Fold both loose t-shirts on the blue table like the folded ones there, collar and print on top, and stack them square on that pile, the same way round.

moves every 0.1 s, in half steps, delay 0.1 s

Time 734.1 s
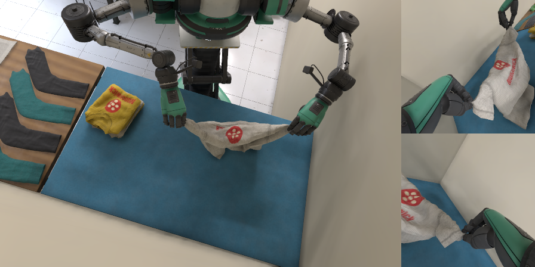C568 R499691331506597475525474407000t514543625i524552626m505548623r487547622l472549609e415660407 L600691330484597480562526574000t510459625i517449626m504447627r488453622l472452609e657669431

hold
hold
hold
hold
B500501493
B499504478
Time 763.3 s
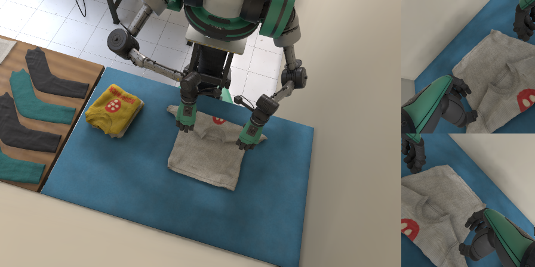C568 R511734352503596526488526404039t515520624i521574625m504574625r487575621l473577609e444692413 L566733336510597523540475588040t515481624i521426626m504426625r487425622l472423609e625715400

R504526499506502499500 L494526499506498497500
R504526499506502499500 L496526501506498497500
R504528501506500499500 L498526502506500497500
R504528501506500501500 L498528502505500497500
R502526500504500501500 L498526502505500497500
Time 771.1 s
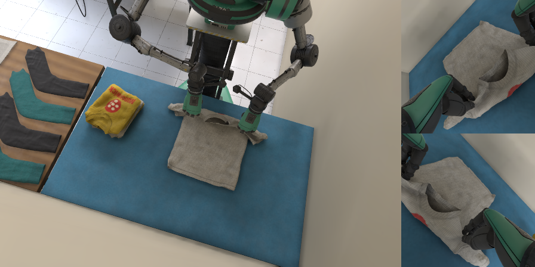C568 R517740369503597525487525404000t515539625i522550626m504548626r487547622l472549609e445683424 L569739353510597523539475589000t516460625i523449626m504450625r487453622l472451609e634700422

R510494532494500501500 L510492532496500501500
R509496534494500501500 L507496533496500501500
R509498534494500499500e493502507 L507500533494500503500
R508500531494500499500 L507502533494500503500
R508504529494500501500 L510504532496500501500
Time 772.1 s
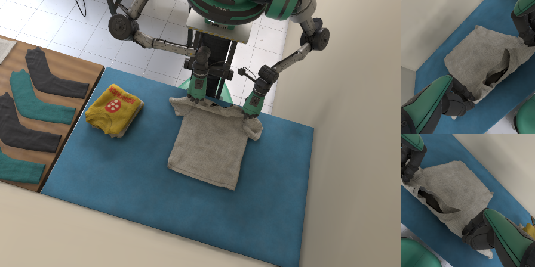C568 R522740384502599514486514402000t515539625i522550626m504548626r487547622l472549609e443687430 L573739369506599513540486591000t516460625i523449626m504450625r487453622l472451609e646694440

R506514517496500499500 L506514517496500501500
R504514515494500499500 L504514513496500501500
R503514510494500501500 L502516512496500501500
R503516508496500501500 L503516510496500501500
R503516508496500501500 L503514508496500501500
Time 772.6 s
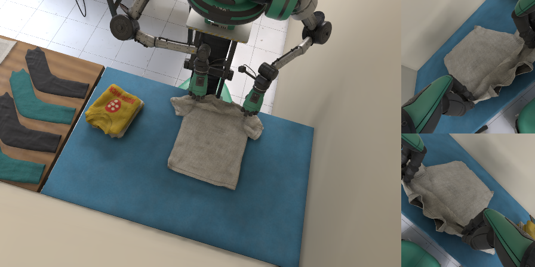C568 R523744389501600508486509401000t515539625i522550626m504548626r487547622l472549609e443690433 L575744374504600508540491591000t516460625i523449626m504450625r487453622l472451609e648691448

R501514506 L501514504496500501500
R501512504496500499500 L500512502496500501500
R500512502 L500512502498500502500
R500510500 L502510502498500502500
R500506500498500500500 L502506502
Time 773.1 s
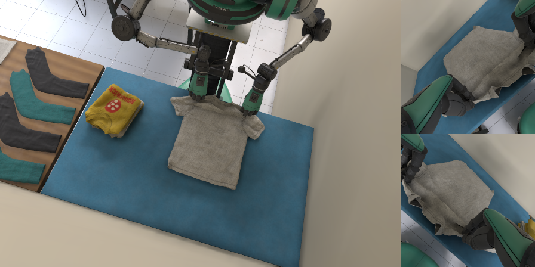C568 R523748390501600506487506401000t515539625i522550626m504548626r487547622l472549609e443691434 L575747375503600505540494591000t516460625i523449626m504450625r487453622l472451609e648691451

hold
hold
hold
hold
R501500504t502518493i498491496m500496497r500502500l500502500e501496494 L501500504t501482493i497510496m500503498r500498500l499498500
R503500508502500500500t501505497i499502500m500506499r500509501l499510501e503496496 L503502508502500500500t500495497i498499499m500494500r500492500l498492501
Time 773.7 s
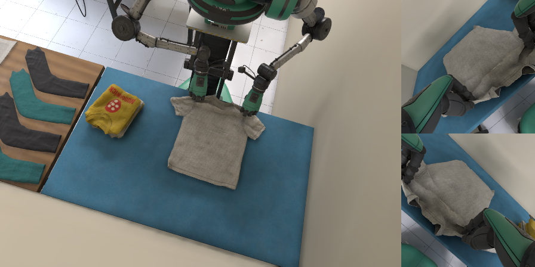C568 R523749390501600505487505401000t515539625i522550626m504548626r487547622l472549609e443691434 L575748375502600505540495591000t516460625i523449626m504450625r487453622l472451609e648690451

R503502510t500490499i499514500m500517499r500520502l499516501 L503502510t500510499i499486501m500487500r499483500l499482501
R503502510502500500500t500484500i499517500m501522502r500519500l500517500 L503502508502500498500t500516499i499483499m500484500r500481501l500481500
R501502508502500500500t500483500i499516499m500514500l501510499 L501502508t501517500i499484499m500486500r501489500l501487499
R501500506t500491500i500508499m500506499r500506499l501507499 L501500506502500498500t500509500i500492499r501493500l501493499
R501500504502500500500t500498500i500502500m500501499l501505500 L501500504i500498500l501497500
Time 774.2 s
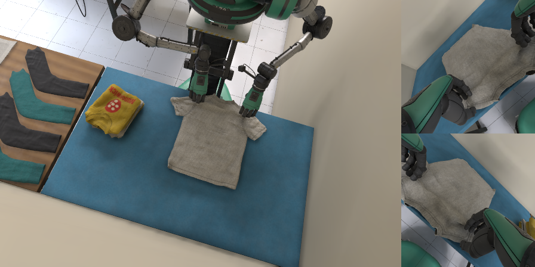C568 R524749392501600506487507401029t515525624i521568625m504569626r487568622l472567609e444691434 L576748378503600506540493591028t515475624i521431625m504432625r487434622l472431609e648689453

R501500504 L501500504
R501500504502500498500 L501500504502500500500
R499500504504500499500
L500500502502500498500
hold
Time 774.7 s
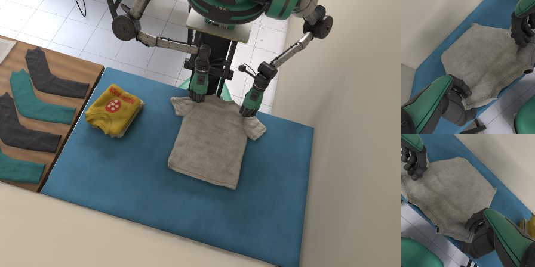C568 R524749393502600509487509401030t515524624i521569625m504570625r487570622l473572609e444691435 L576748378503600508540492591031t515476624i521431625m504430625r487431622l472428609e648689453

R500500500502500500500 L502500500502500498500
L502498500
R500494500504500501500 L500494498504500499500
R498490498506498499500 L501490496506502499500
R497484495506498499500 L501486494506502497500
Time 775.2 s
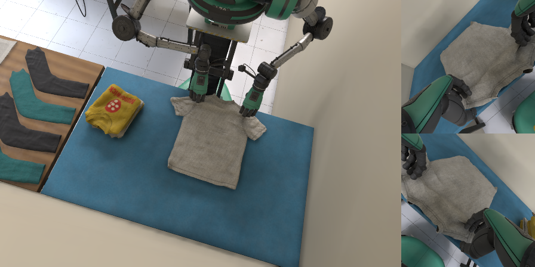C568 R524748394502599512487512402030t515524624i521569626m504570625r487570622l473572609e444690434 L576748378505599511540488591031t515476624i521431625m504430625r487431622l472428609e648689450

R497478495506498499500 L501480492506502497500
R495474493508498499500 L501474492506502497500
R493474491508498499500 L501472490506502497500
R493472491506496499500 L502474488506502497500
R493472491506496499500 L502474486506504497500
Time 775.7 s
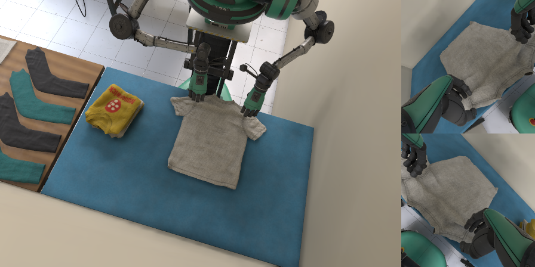C568 R523743392502598518489518402030t515524624i521569625m504570625r487570622l473572609e442688433 L577742376508598516541482589031t515476624i521431625m504430625r487431622l472428609e649689445

R491474489502496500500 L502474486502506500500
R488474484498494502500e487480492 L503474482498506502500
R486474482494492501500e483478494 L503474478495506503500
R483474479494492499500 L504474472495508503500
R480474473494492499500 L505474466495508503500
